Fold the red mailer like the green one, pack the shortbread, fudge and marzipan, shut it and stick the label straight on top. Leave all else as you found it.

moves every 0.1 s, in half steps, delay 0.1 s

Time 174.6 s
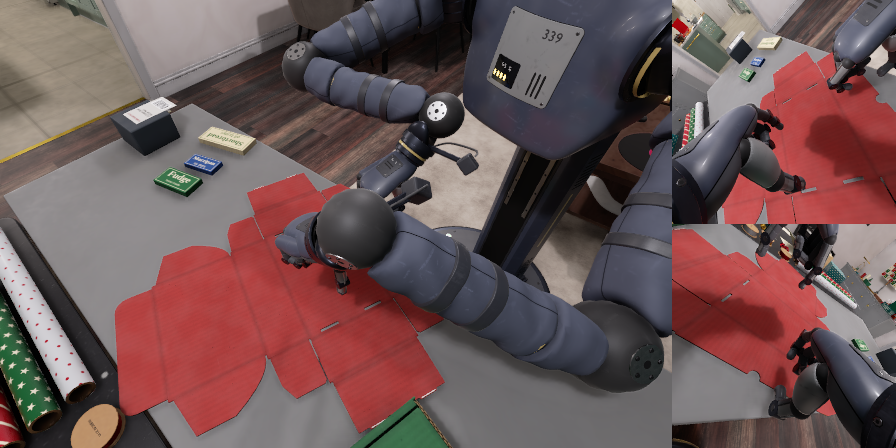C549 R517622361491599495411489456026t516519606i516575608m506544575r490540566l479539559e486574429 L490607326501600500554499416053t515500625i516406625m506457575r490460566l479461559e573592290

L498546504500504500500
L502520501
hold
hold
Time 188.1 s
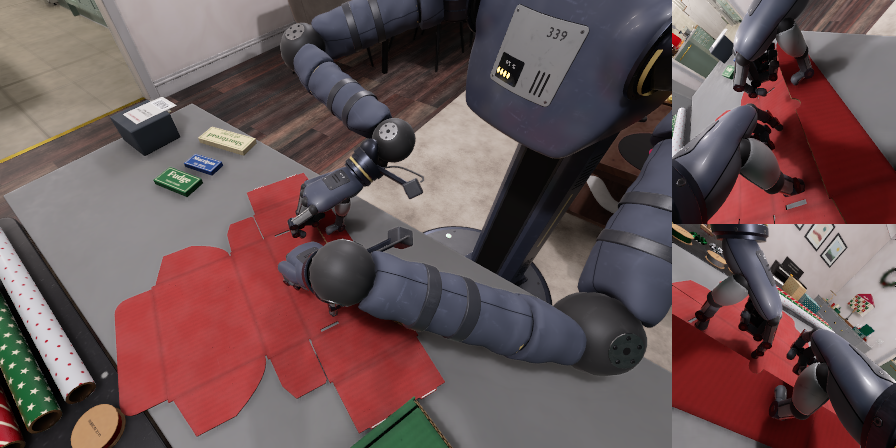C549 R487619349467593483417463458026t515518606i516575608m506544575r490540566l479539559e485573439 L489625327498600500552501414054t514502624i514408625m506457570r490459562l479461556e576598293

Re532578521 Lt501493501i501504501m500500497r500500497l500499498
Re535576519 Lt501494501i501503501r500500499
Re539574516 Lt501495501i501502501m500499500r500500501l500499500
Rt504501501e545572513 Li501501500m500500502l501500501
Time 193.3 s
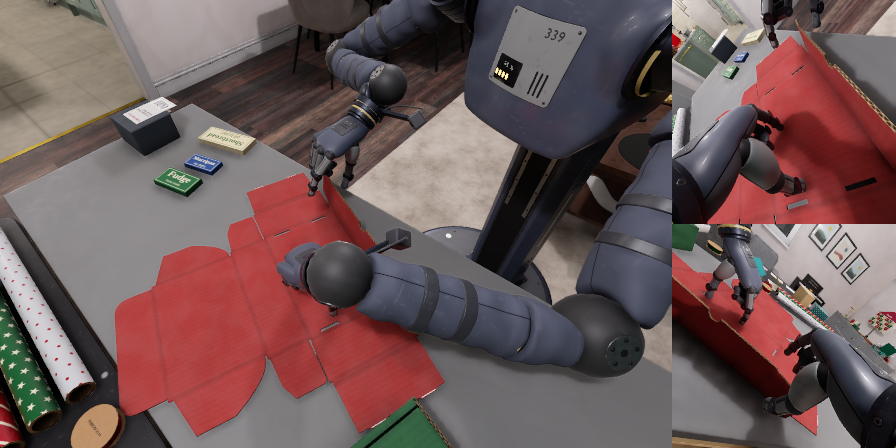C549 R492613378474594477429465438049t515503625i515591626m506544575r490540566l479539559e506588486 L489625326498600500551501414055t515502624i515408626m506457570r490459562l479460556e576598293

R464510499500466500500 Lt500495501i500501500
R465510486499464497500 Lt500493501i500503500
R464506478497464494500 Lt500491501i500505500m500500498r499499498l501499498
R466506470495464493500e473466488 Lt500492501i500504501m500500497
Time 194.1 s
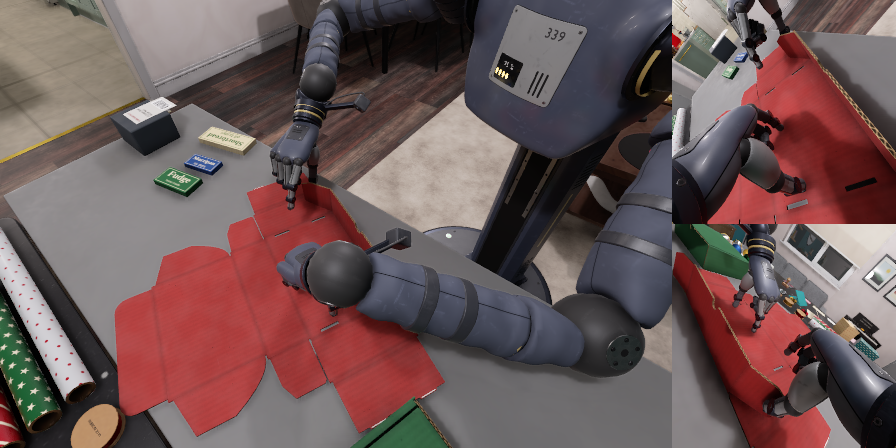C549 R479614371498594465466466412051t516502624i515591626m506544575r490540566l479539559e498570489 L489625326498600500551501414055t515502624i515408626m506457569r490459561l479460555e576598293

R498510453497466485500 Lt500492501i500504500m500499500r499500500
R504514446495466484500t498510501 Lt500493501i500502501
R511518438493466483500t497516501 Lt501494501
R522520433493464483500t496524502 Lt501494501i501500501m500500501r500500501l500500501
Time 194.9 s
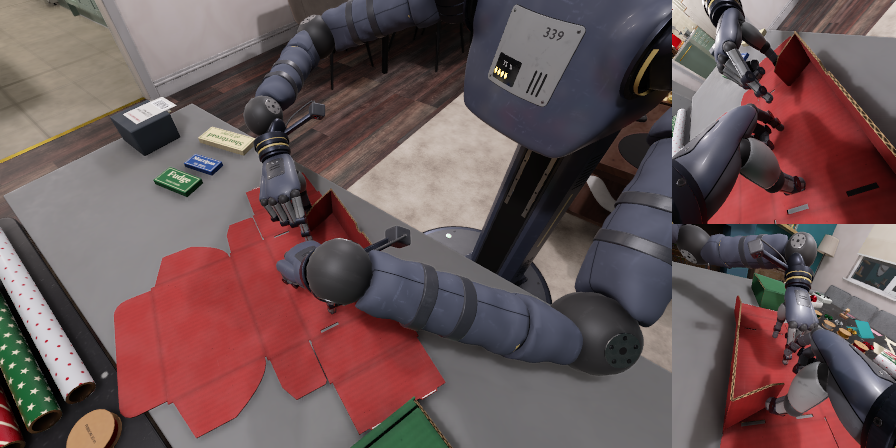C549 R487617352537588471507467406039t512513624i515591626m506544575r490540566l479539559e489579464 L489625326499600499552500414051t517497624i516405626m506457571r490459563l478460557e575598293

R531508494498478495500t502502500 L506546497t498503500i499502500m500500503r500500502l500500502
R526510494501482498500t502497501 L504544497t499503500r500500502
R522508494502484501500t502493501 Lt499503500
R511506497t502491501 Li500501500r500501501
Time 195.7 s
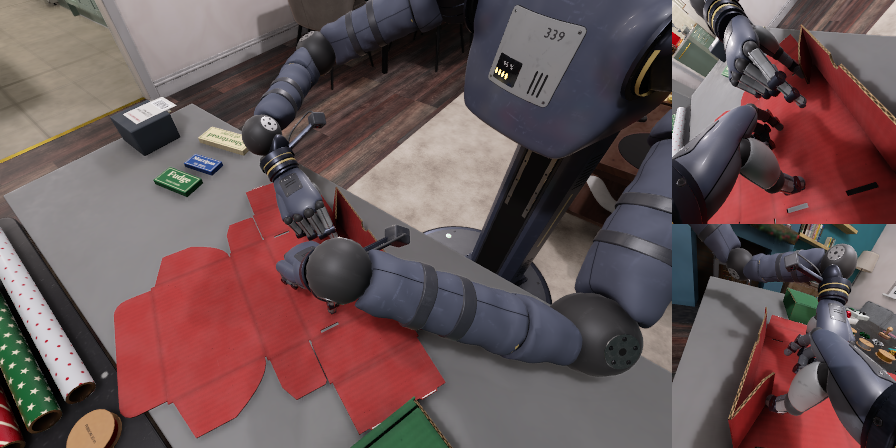C549 R495618351544587478523466409047t515506624i515591626m506544575r490540566l479539559e489581459 L489625327499600499552500415053t515500624i515408625m506457575r490460566l479461560e575598293

hold
Lt500499500
L504506502i499500500
Rt501500500 Lt501498499
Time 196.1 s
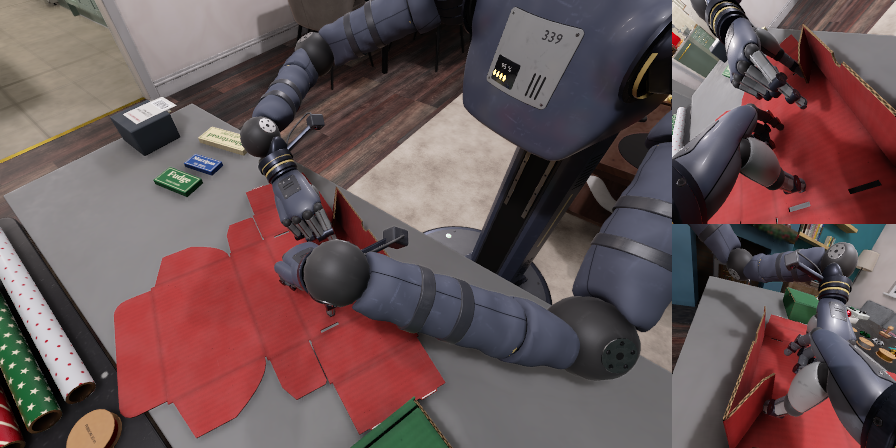C549 R495618350544587479523466409051t515501624i515591626m506544575r490540566l479539559e489581459 L488625326499600500552500414055t514502625i515407626m506457575r490460566l479461560e575598293

hold
Rt501501500 Lt501498500i500499500
R504502502500498500500t501502500 L502514501t501498500
R512500499500496500500 L505532498499500497500
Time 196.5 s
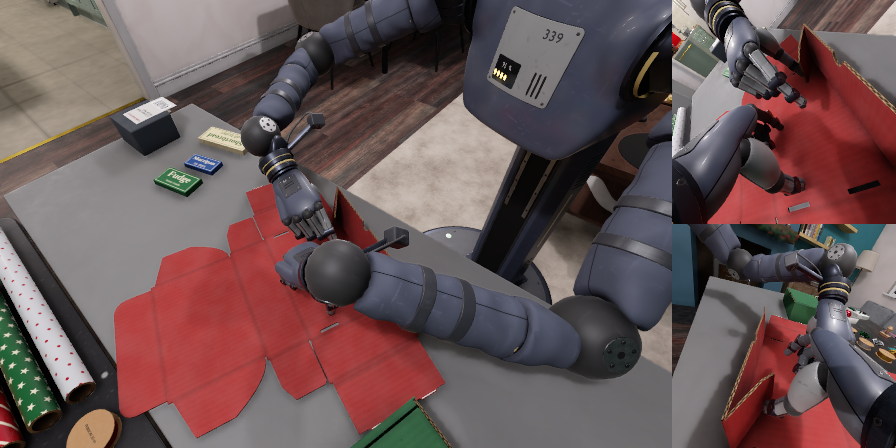C549 R495618350544587479523466409051t515501624i515591626m506544575r490540566l479539559e489581459 L488625327498600500552501414054t515501624i515407626m506457575r490460566l479461560e576598293

R516500500500496500500 L506546497500500496500
R510504498500496500500t501502500 L506548497t500497500i499499499
L506548497t501497501
hold
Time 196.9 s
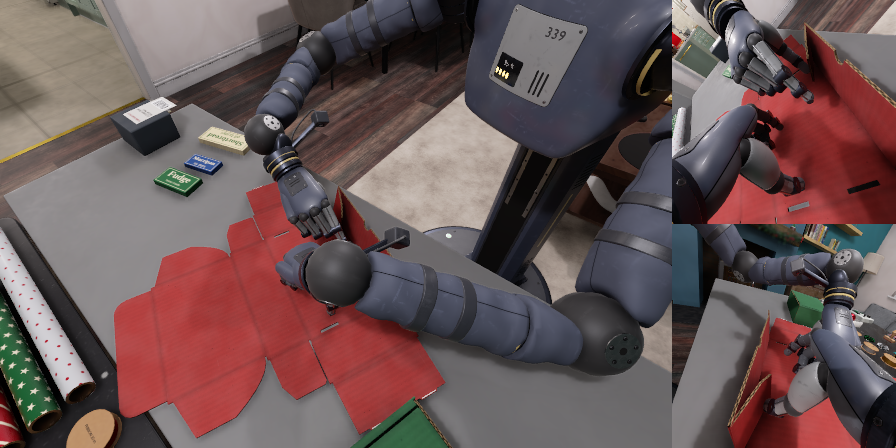C549 R498617351545587480527466410049t515503624i515591626m506544575r490540566l479539559e489581458 L488625326498600500552500414054t514500624i515406625m506457575r490460566l479461560e575598294

hold
hold
Lt502496501i501500501
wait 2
R499504497
Lt502496501
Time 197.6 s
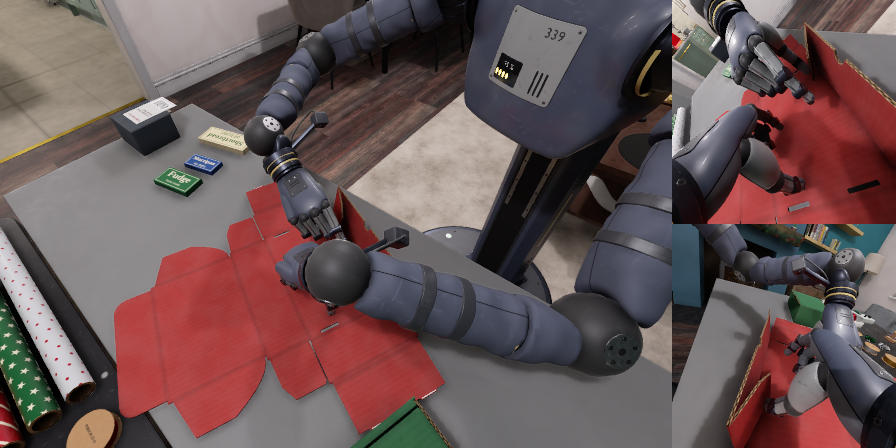C549 R498618351545587480526466410049t515503624i515591626m506544575r490540566l479539559e489581458 L488625326498600500552500414054t515500624i515407625m506457575r490460566l479461560e575598294

Rt500500499
hold
hold
hold
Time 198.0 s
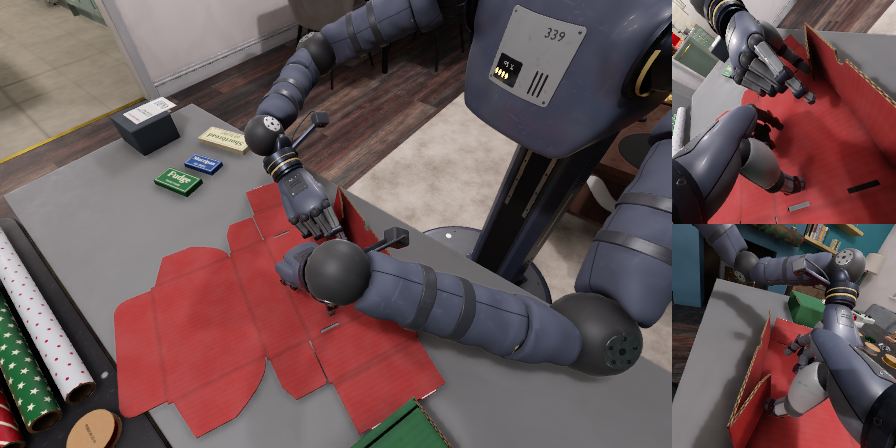C549 R498618351545587480527466410049t515503623i515591626m506544575r490540566l479539559e489581458 L488625326499600499552500414054t515500624i515406625m506457575r490460566l479461560e575598293

Rt501500501 Lt502495501
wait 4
Li500501500
Rt501499500
hold
Rt502499500
hold
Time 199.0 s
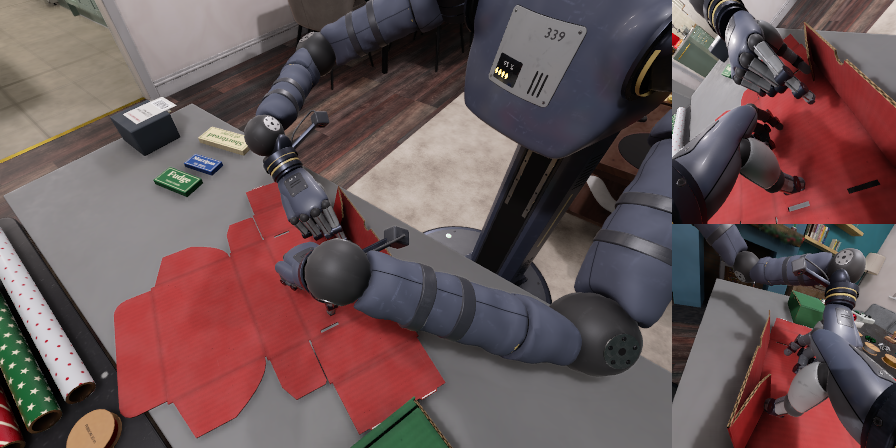C549 R498617351545587480526466410049t515503624i515591626m506544575r490540566l479539559e489581458 L488625326499600499552500414054t515500624i515406625m506457575r490460566l479461560e575598294

R496506498
R487506502499500502500 Li501501501
R465504511500498504500
R449504523497496510500t501500500 Li501502501
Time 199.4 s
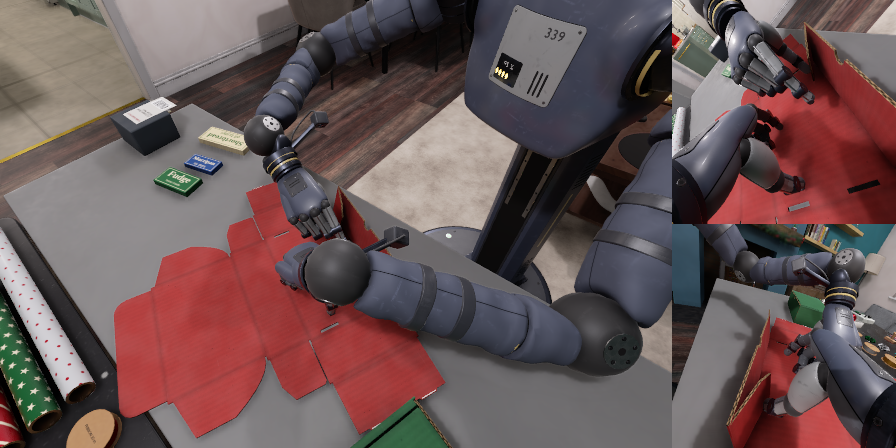C549 R496618351544588479527465410049t516503624i515591626m506544575r490540566l479539559e489581459 L488625326499600499552500414053t515500624i515406625m506457575r490460566l479461560e575598294

R450502539494496520500
R461500552492500528500t499500500 Lt502494501
R477494556487506532500t498500500e511482560
R490494544489508528500
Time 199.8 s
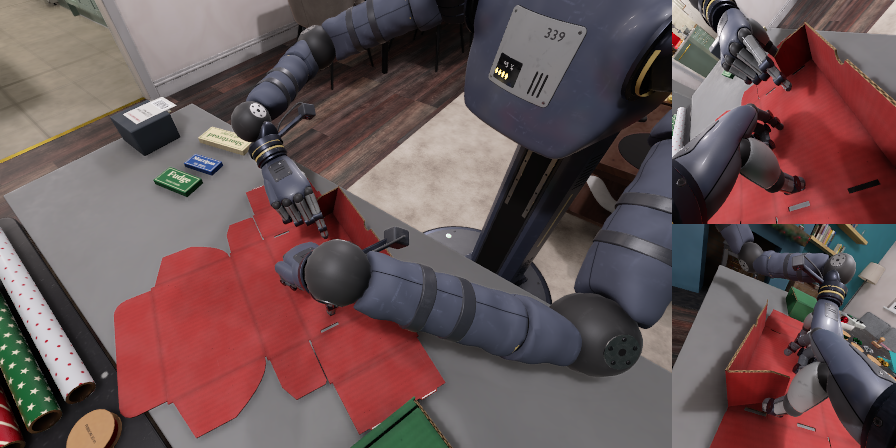C549 R486617361528592475534466412050t516503624i515591626m506544575r490540566l479539559e491577470 L488625326499600500552500414053t515500624i515406626m506457575r490460566l479461560e575598293

R495498522 Li500502500
R498504504499502502500
R497506496
hold
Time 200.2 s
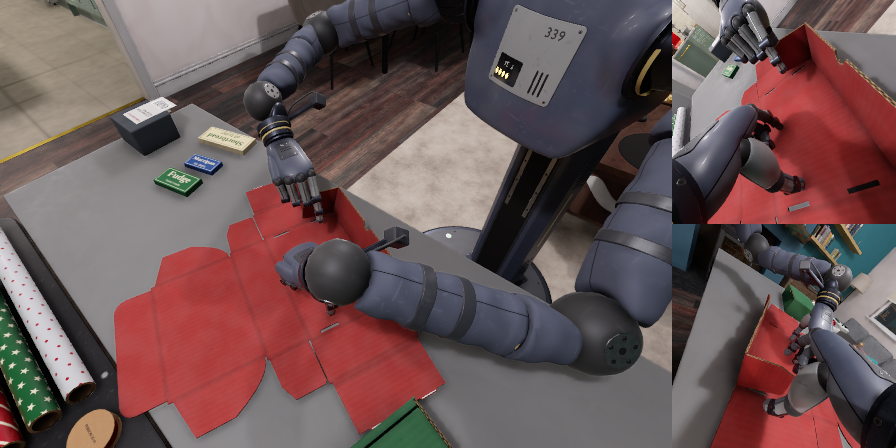C549 R486615365518594470534465413050t515502624i515591626m506544575r490540566l479539559e493576475 L488625326499600499552500414053t515500624i515406625m506457575r490460566l479461560e575598294

R496492498t500503498i500496495
R496460498t501509491i500489484
R493438496t501512483i501489483 Li500502501
R485442499502500501500t500509485i501492488
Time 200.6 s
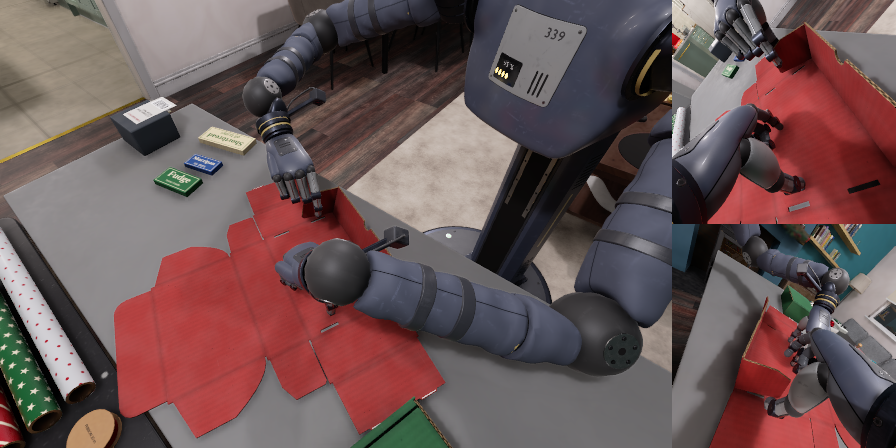C549 R485609365518594470534465413037t516510619i515581615m506544575r490540566l479539559e491573476 L488625326499600499552500414053t515500624i515406625m506457575r490460566l479461560e575598294

R470464500505500503500t499503492i501497496
R444498502506502506500t500503497i501498499
R426524503507502508500t500502500i500497499m500500499e484498462 Lt503493501
R420534505507500508500t500501499i500499500 Li501503500
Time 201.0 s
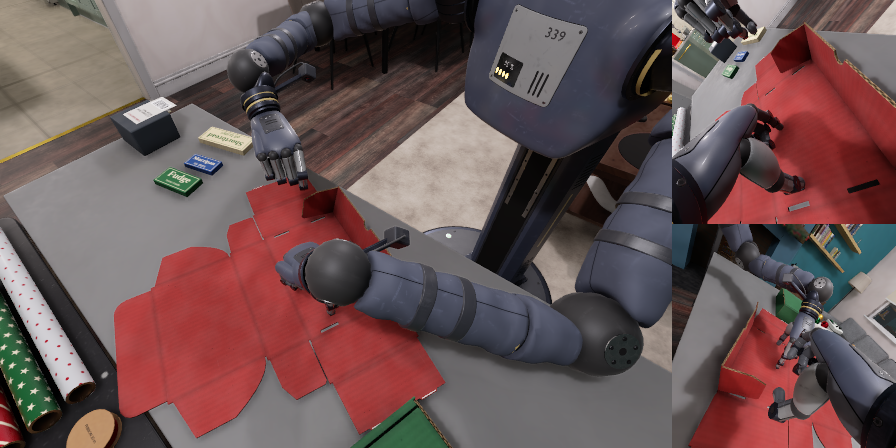C549 R477603366515595473535469411028t516517607i516576608m506544575r490540566l479539559e489570473 L488625326499600499552500414053t515500624i515406626m506457575r490460566l479461560e575598294

R424536502507500508500t500501499
R430544499508502506500
R435552495510502507500
R440560493511500506500
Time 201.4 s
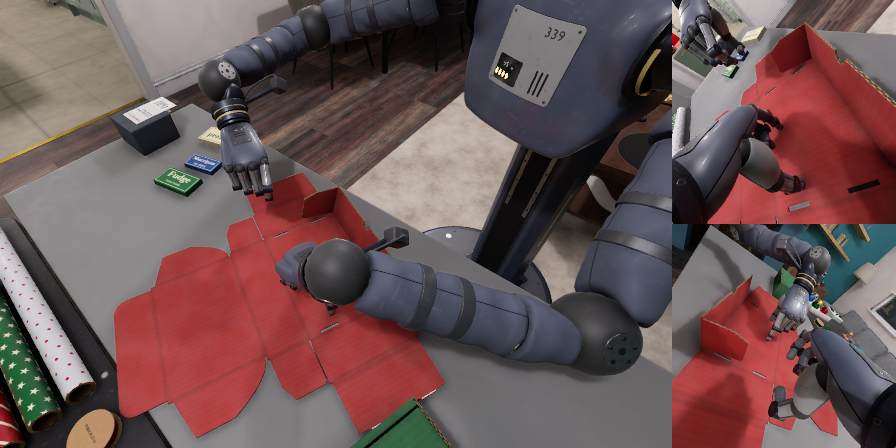C549 R461611367509597478536476410026t516518606i516575608m506544574r490540566l479539559e487571465 L488625326499600499552500414053t515500624i515406625m506457575r490460566l479461560e575598294

R444564490511500506500 Li500503501
R445564489511500506500
R454560489512500504500
R477550488510500503500
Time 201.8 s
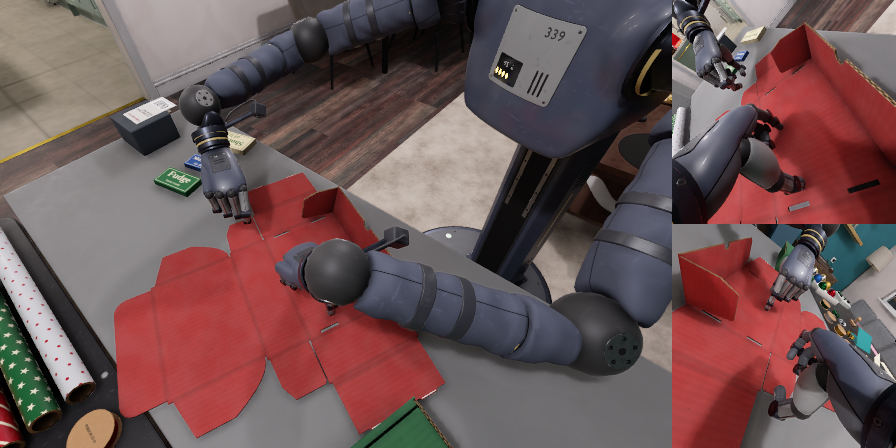C549 R448624366506599486537485408026t516518606i516575608m506544574r490540566l479539559e485574453 L488625326499600499552500414053t515500624i515406625m506457575r490460566l479461560e575598294

R498538487507502504500e496502457
R505526487 Li500504501
R503516486
R506516485498500499500t502500500
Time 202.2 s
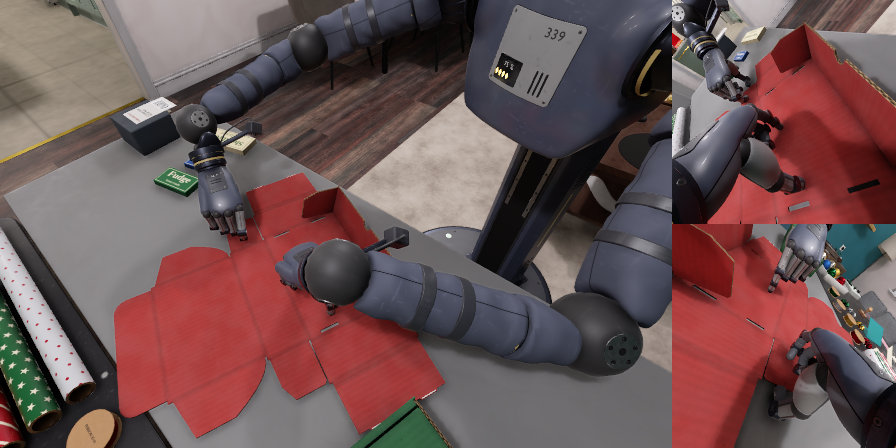C549 R447629363503599490536489407026t516518606i516575608m506544574r490540566l479539559e485574451 L488625326499600499551500414053t515500624i515406625m506457575r490460566l479461560e575598294

R507516488493500496500
R506514489486498492500
R506512489481498490500t501502500
R506510492479498489500t501503500 Lt504492501i501503500
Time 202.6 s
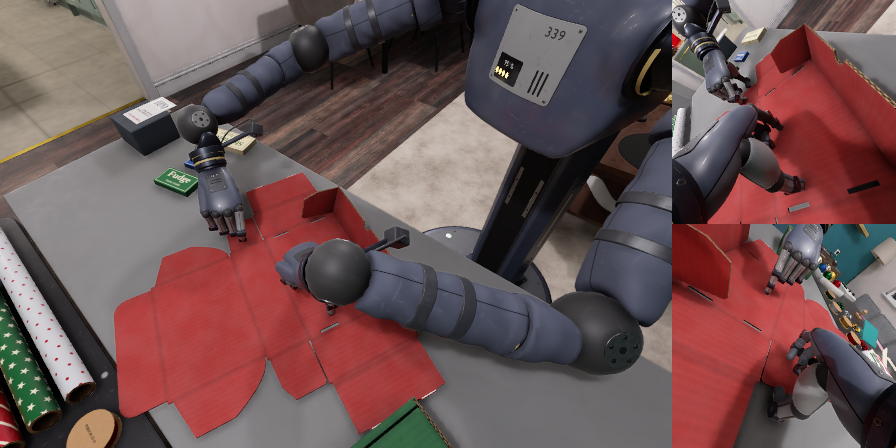C549 R447629363505598483536482408028t517516607i516575608m506544574r490540566l479539559e486576451 L488625327498600500551501414054t515501624i514407626m506457575r490460566l479461560e575598294

R506506494476500489500 L507548495t504491501
R503498495476500489500t500504499
R504486493479498489500t500505499
R506468489484500491500 L506548497
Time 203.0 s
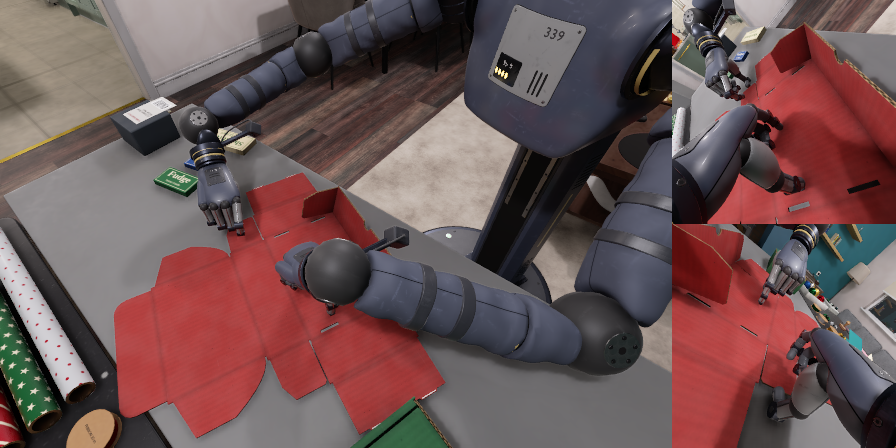C549 R447627363512594468535466413028t517516607i516575608m506544574r490540566l479539559e488580453 L488625326499600499552500414053t515500624i515406625m506457575r490460566l479461560e575598293

R510458481491500495500t499506498 Li501504501
R516456470498500499500
R520460459504500500500
R526470448508498502500t500505499e485476456
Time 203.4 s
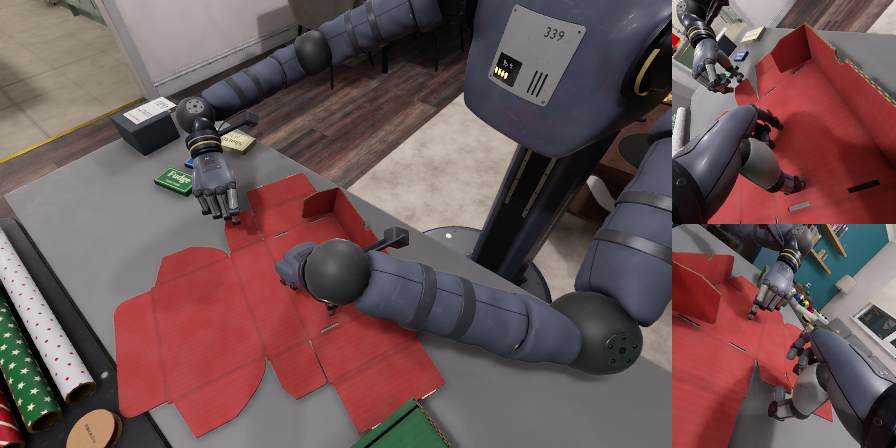C549 R449616360513592464534462414025t516519606i516575608m506544574r490540566l479539559e487577454 L488625326498600499552500414053t515500624i515406625m506457575r490460566l479461560e575598293

R526484443510498503500 Li501504501
R525498445514500503500t501502500 Lt504491501
R524510447514500503500t500499501
R524520447512500504500t500497501 Li501505501
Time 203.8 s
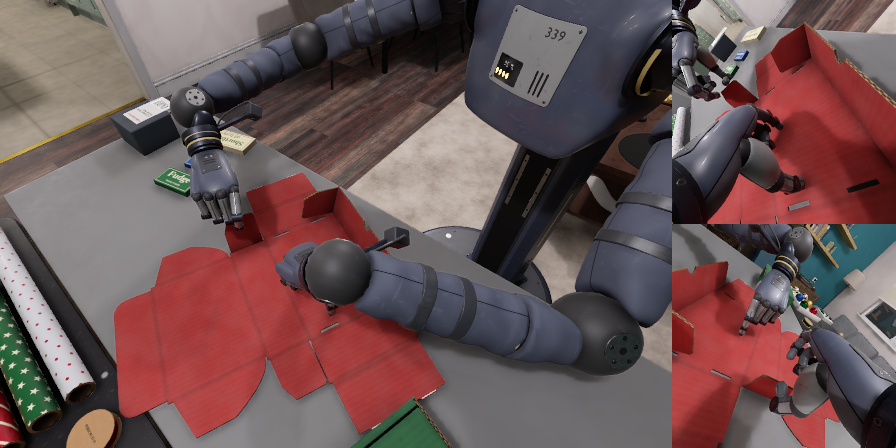C549 R454611350510596473535471411020t516524605i516575608m506544574r490540566l479539559e484572448 L488625326499600499552500414053t515499624i515406625m506457575r490460566l479461560e575598293

R524530447510500503500t500495502 Li501506501
R523536449508500502500t500495502
R520536454508500502500t500496502
R518540462e506506442
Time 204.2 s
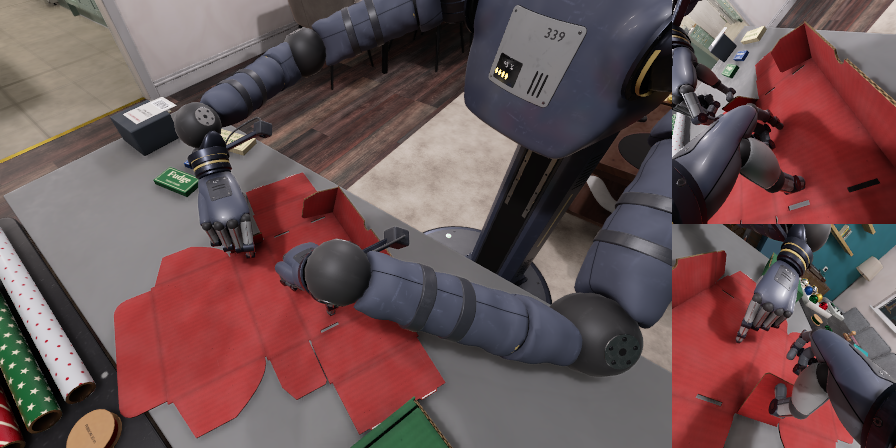C549 R460616339508598479536478409025t516519606i516575608m506544574r490540566l479539559e485573438 L488625326499600499552500414053t515499624i515405625m506457575r490460566l479461560e575598293

R514544469 Li500507501
R508544477t501499500 Lt503492502
R502526492
R491482516t500500499
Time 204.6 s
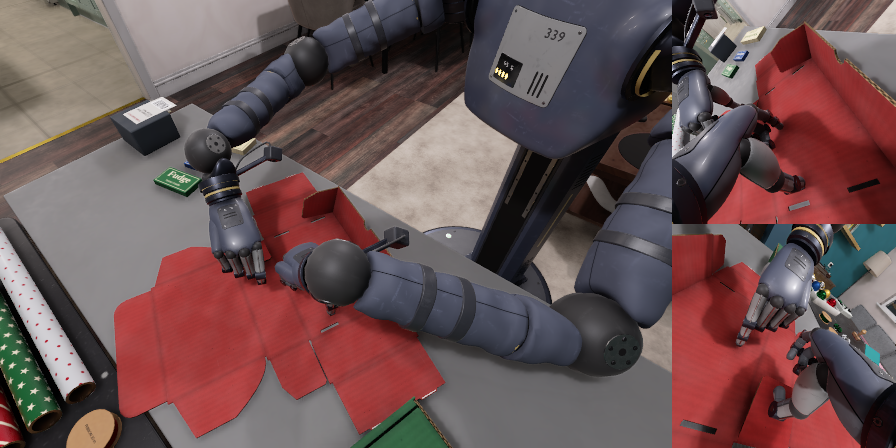C549 R463624333507598481536479409027t516517607i516575608m506544574r490540566l479539559e486576434 L488625326499600499552500414053t515500625i515406625m506457575r490460566l479461560e575598293

R480452537
R473450551t500501500
R475460559t500501500 Lt503492500
R485464569e496482546
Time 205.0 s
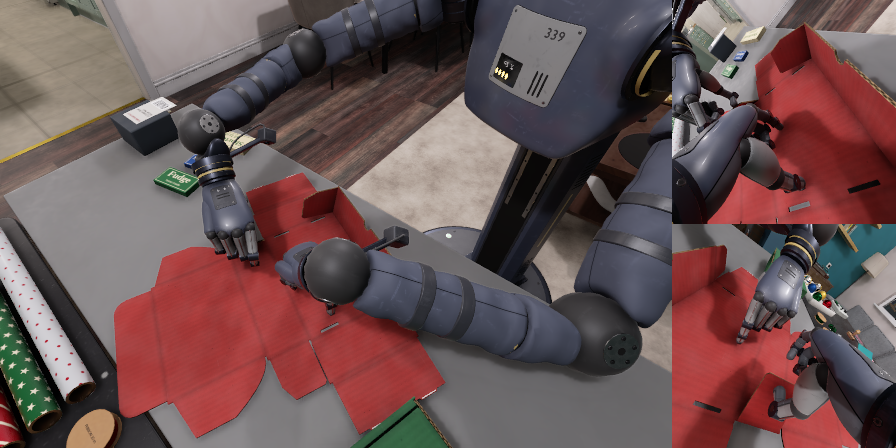C549 R459614342507598480536479409027t516518607i516575608m506544574r490540566l479539559e484571444 L488625327499600499551500414053t515500625i515407625m506457575r490460566l479461560e575598293

R500472577e500484559
R508486582e505494562 Li501507501
R514502585e512502563
R518516589501500498500e519506567
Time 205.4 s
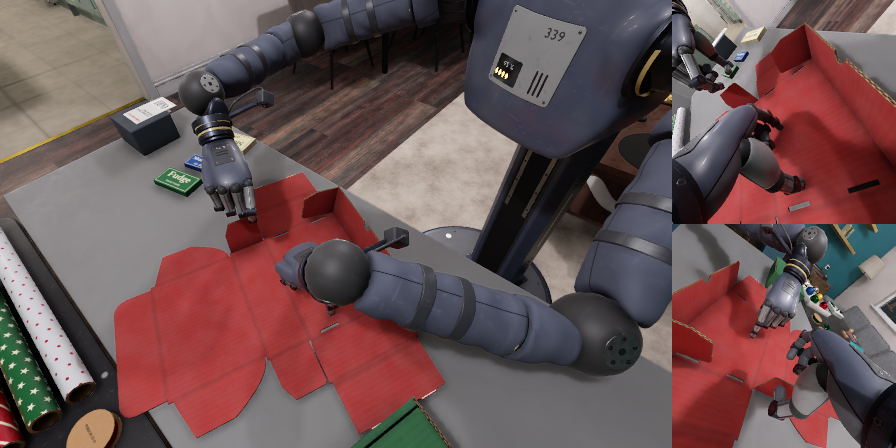C549 R459608360507598480536479409026t516518607i516575608m506544574r490540566l479539559e485569463 L488625326498600499551500414053t515500624i515406625m506457575r490460566l479461560e575598293

R518524589e522506564
R518530585 Lt503491501
R513538577503500499500
R505546571506500501500
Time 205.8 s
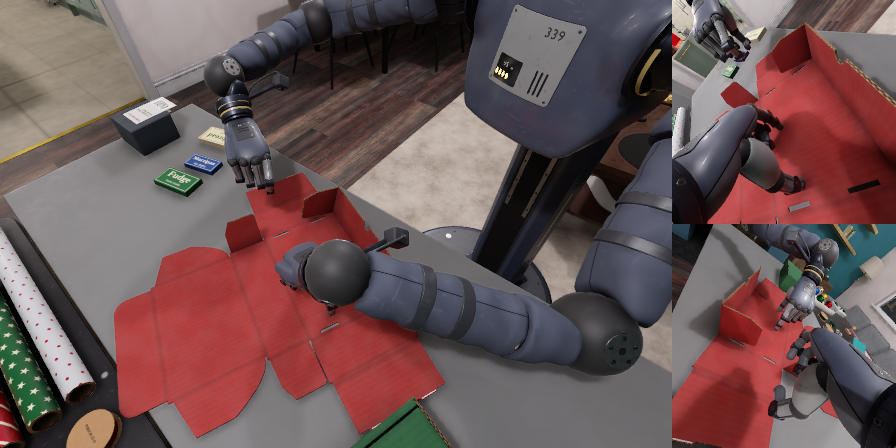C549 R464613380507598480536479409026t516518607i516575608m506544574r490540566l479539559e492569480 L488625326498600499552500414053t515500624i515406625m506457575r490460566l479461560e575598294

R500554564508500502500
R495562556509500500500 Li500507501
R494556545509500500500
R495532522 Lt503490501
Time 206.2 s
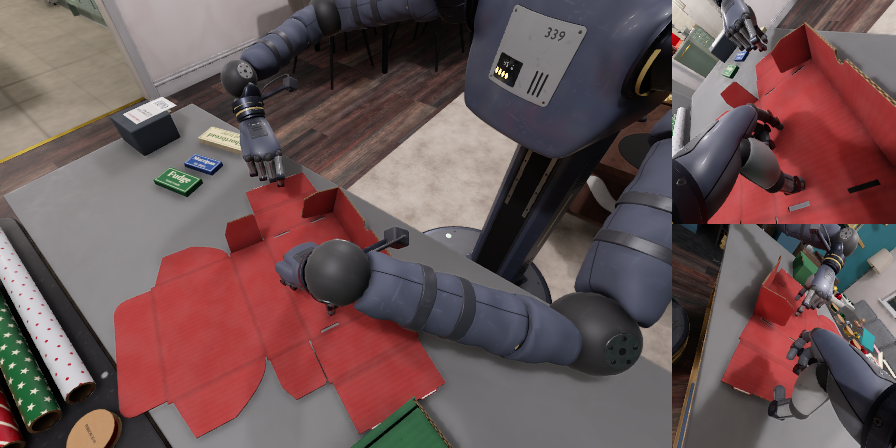C549 R464624394505599485536485408026t516518607i516575608m506544574r490540566l479539559e497570487 L488625326498600499552500414053t515500624i515407625m506457575r490460566l479461560e575598294

R495512504
hold
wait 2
Li501508501
R500504496
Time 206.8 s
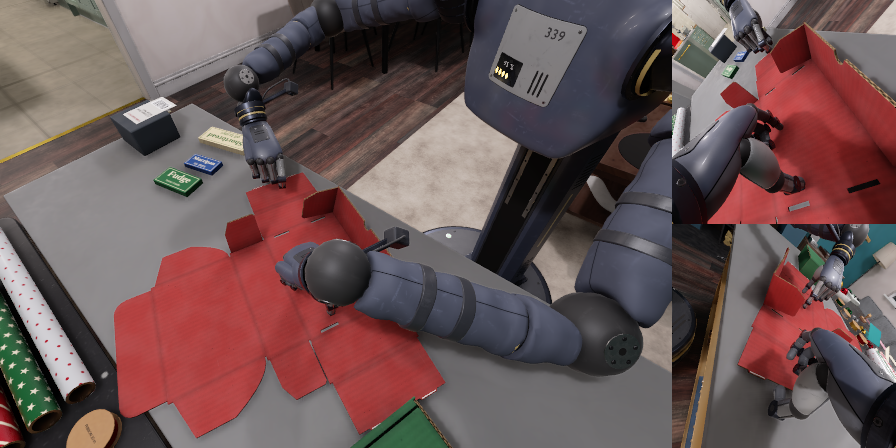C549 R464626396505599487536486408026t516518607i516575608m506544574r490540566l479539559e497570488 L488625326499600499551500414053t515500624i515406625m506457575r490460566l479461560e575598293

hold
hold
hold
R498520495504500502500
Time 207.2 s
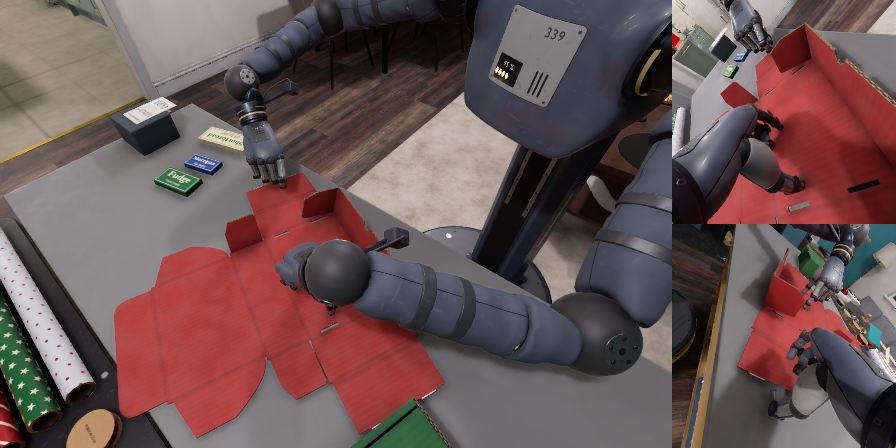C549 R464626396505599487536486408026t516518607i516575608m506544574r490540566l479539559e497570488 L488625326499600499552500414053t515500624i515406625m506457575r490460566l479461560e575598293

R498532490507500504500
R503530486
R504520484
R507516483499500497500e486510472 Lt503489501
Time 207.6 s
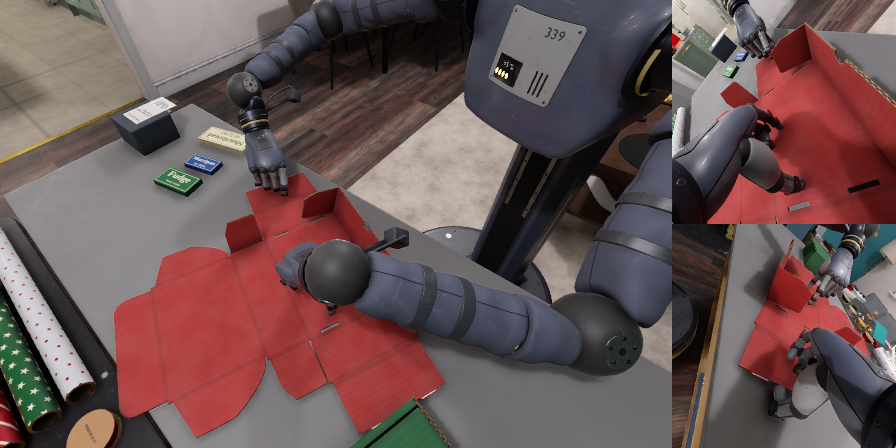C549 R465629394503599490536489407026t516518606i516575608m506544574r490540566l479539559e496571486 L488625326498600499552500414053t515500624i515406625m506457575r490460566l479461560e575598294

R507516483496498495500
R506516485488498493500 Li501508501
R505514487481498490500t500502500
R504512488479498489500t500503499 Li501508501
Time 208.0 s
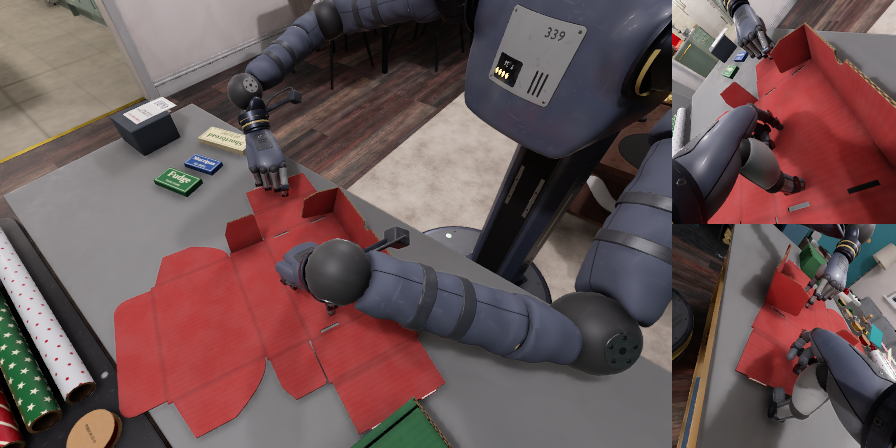C549 R465629393505598483536482409028t516516607i516575608m506544574r490540566l479539559e497572486 L488625327498600499552500414054t515500624i515407625m506457575r490460566l479461560e575598293

R503510490477500488500t500504499
R502500492475500487500
R501490494476498489500t500505499
R503478490481498492500
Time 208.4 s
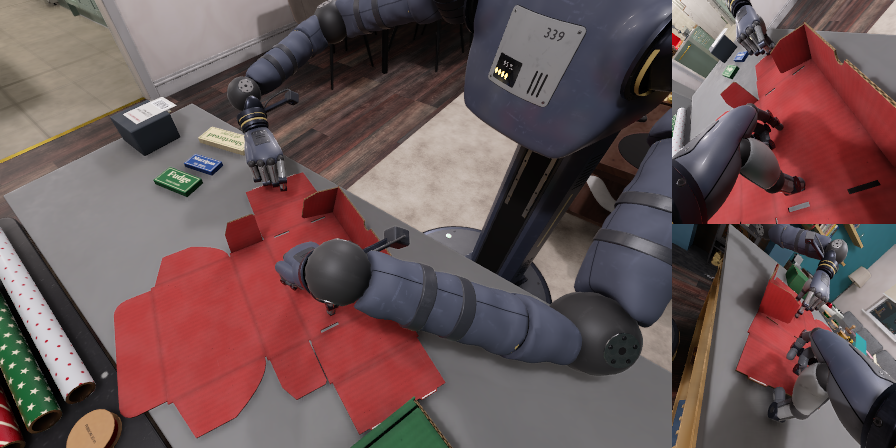C549 R465626393512594467535465413028t516516607i516575608m506544574r490540566l479539559e499575488 L488625327498600500552500414054t515501624i515407625m506457575r490460566l479461560e575598293

R506468485488500493500 Lt504488501
R510464478497500496500t500506498
R513468471503500499500
R511482474 Lt504487501
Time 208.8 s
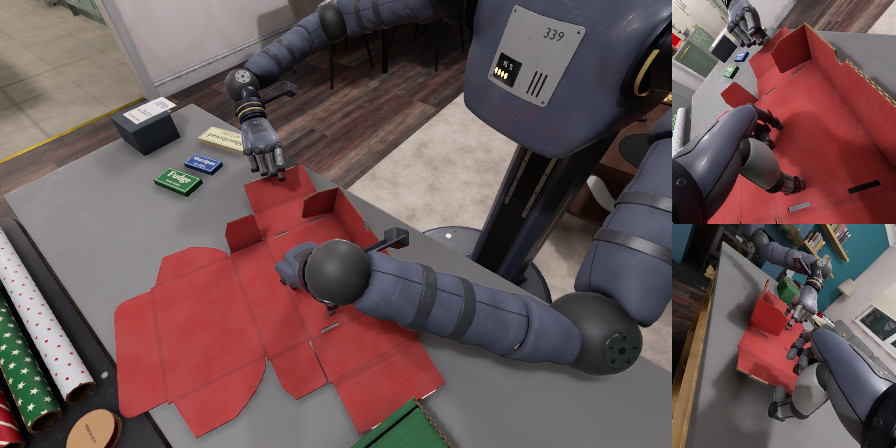C549 R466618391513593464534462414026t516519606i516575608m506544574r490540566l479539559e499573489 L488625327498600500552500414054t515501624i515407625m506457575r490460566l479461560e575598293

Lt504487502
L506548497
Rt501502500
R504508488t501500501i501496500
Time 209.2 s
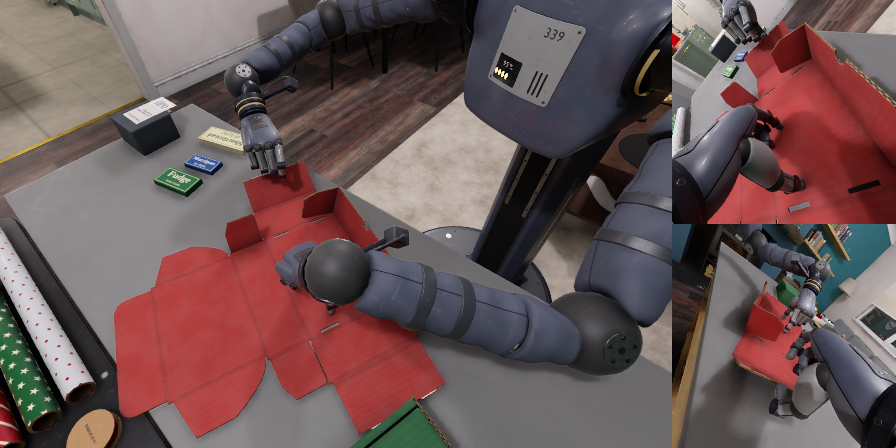C549 R467617390513593465534462414023t516521605i516575608m506544574r490540566l479539559e499572489 L488625327499600499552500414053t515500625i515407625m506457575r490460566l479461560e575598293

R510500478503500499500t501498501i501495500
R515494467504500500500i500495500e481500472 Lt504487501
R512502473504498500500t500499501i500495500
R505512487i500495500
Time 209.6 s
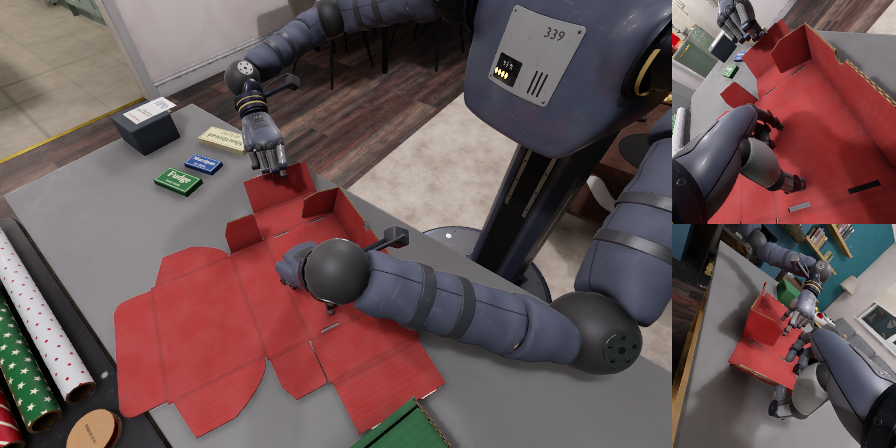C549 R469615386513594467535465413023t516519606i517569608m506544574r490540566l479539559e497571487 L488625326499600499552500414053t515500625i515407625m506457575r490460566l479461560e575598294

R496510498500498500500i501495500
R497510501i500495500 Lt504487500
R498510499500498500500i500495500
R496510498i500495500
